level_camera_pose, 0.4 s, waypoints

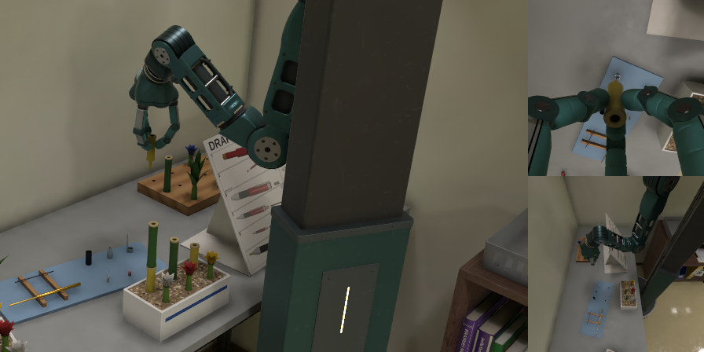R -162 745 1671, 0 100 1, 54 1 -84, 13, tips 0 -16 151, 12 7 151, -13 7 151. Base. Camera 988, 4 43 90, 100 -10 0
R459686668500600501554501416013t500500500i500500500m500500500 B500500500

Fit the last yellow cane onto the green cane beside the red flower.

R456682655500600500565500424000t500506497i491495495m508495495
